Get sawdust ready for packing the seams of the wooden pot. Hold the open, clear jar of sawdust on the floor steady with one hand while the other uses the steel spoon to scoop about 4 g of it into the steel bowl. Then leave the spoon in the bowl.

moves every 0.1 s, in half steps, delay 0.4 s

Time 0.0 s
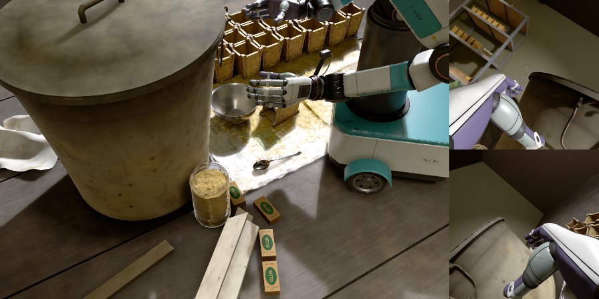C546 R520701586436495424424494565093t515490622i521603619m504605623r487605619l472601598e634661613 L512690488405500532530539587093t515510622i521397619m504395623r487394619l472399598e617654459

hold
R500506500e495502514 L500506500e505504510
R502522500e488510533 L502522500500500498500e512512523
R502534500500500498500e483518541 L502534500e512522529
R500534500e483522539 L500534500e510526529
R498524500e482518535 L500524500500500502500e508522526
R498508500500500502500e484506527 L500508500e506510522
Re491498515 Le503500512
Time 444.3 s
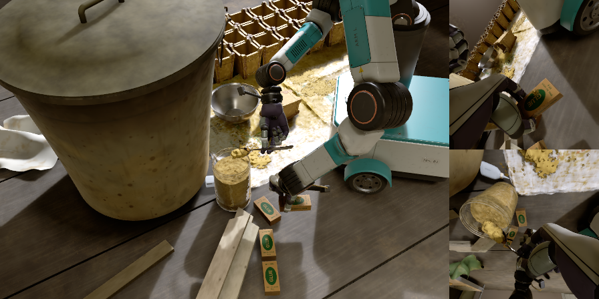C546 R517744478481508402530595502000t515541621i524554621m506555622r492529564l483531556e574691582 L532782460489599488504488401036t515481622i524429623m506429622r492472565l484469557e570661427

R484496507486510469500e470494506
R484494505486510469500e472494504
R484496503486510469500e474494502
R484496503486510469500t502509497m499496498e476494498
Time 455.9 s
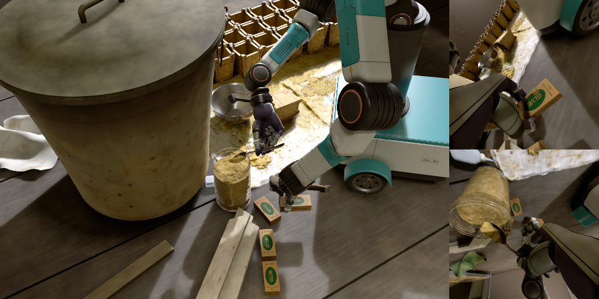C546 R512743476476504403555583489000t515541621i524553621m506555623r492529564l483531556e564689580 L532782460489599487504488401036t515481622i524429623m506429622r492472565l484469557e564659425

R484494503486508471500e476494496
R484494501486510471500e477492494
R484494503486510469500e479492493
R486494503486510469500e481492491
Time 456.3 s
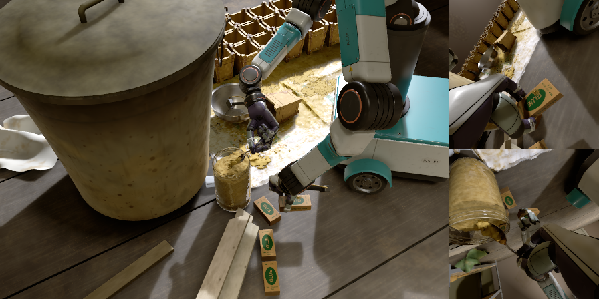C546 R509742477469500405570568478000t515541621i524553621m506555623r492529564l483531556e558688581 L532782460489599487504488401036t515481622i524429623m506429622r492472565l484469557e564659425

R486496503486510471500i499495498m500496498e481494491
R486496503486508473500e483494489
R486496503488508475500e491496485
R488494503493506482500e497496486
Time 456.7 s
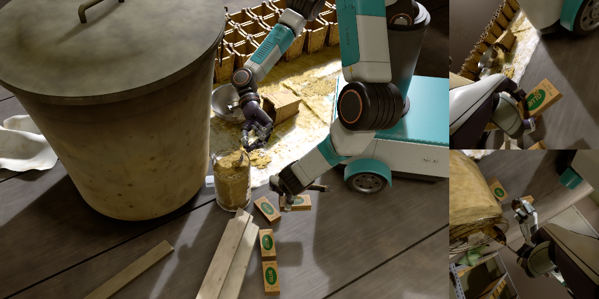C546 R505741478461498408582544465000t515541621i524553621m506555623r492529564l483531556e553686579 L532782460489599487504488401036t515481622i524429623m506429622r492472565l484469557e564659425

R494498500495504488500
R498498500
hold
R504494502502496506500
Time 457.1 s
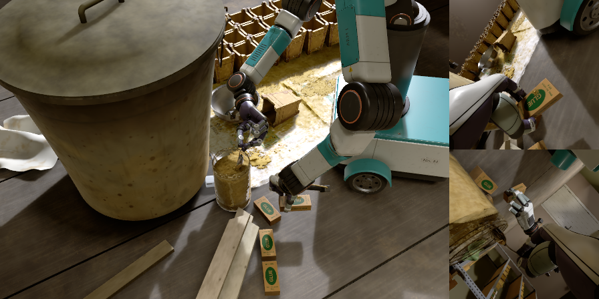C546 R501740479455498411587524456000t515541621i524553621m506555623r492529564l483531556e549685577 L532782460489599487504488401036t515481622i524429623m506429622r492472565l484469557e564659425

R508490501503494512500
R512482503505490518500
R516478505508486524500
R518474505508482527500
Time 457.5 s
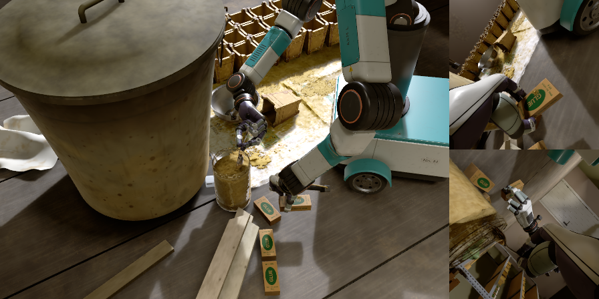C546 R501740479454498411587520455000t515541621i524553621m506555623r492529564l483531556e549685575 L532782460489599487504488401036t515481622i524429623m506429622r492472565l484469557e564659425

R520474505508482529500 L498498502
R521478511510482527500 L495500516500494500500
R521484519512484525500 L490502535500486500500
R520492525512486521500 L489502545500482500500e470504502
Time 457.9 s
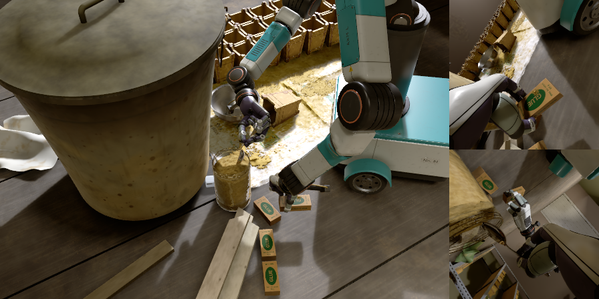C546 R504736480463496407586535464000t515541621i524553621m506555623r492529564l483531556e550686581 L532782460489599487504488401036t515481622i524429623m506429622r492472565l484469557e564659425

R518500527509488517500 L487502545498482500500e454502499
R514506527509490513500 L487502545498482498500
R514506527511492513500 L487502549500482498500
R516504529511492513500e493490537 L485502549500480500500e423504514
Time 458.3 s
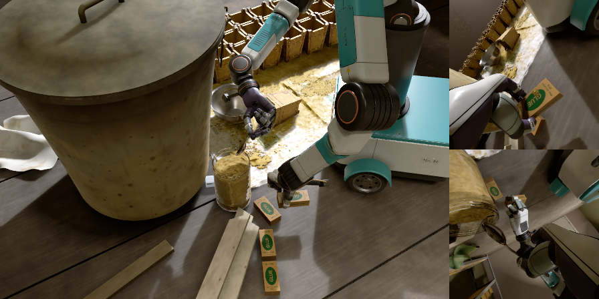C546 R509732482476498403581555478000t515541621i524553621m506555623r492529564l483531556e549685590 L530782465490599487511488401036t515481622i524429623m506429622r492472565l484469557e563659425

R516506531511490513500 L488502551500478500500e441510520
R516506533511490515500 L490504555498478498500e456516525
R521508545513490519500 L482504565498474498500e460524535
R524510560518488523500 L477506580498470500500e469532542
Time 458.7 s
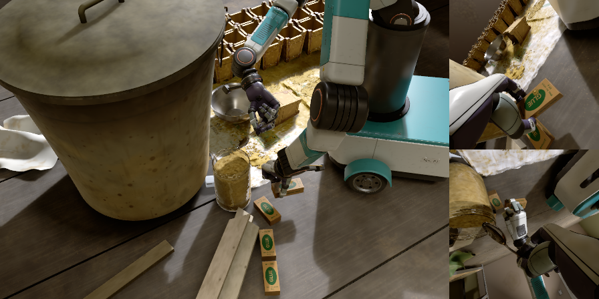C546 R513733488483503402575565489000t515541621i524553621m506555623r492529564l483531556e548685597 L527783475492598484525487404036t515481622i524429623m506429622r492472565l484469557e549660426

R527512576518490525500t502511496m500495498 L476506580500466500500
R528514586514494523500 L475504572500464500500
R526514590512496521500 L470502556500464504500
R524512590509498519500 L469504542502464506500
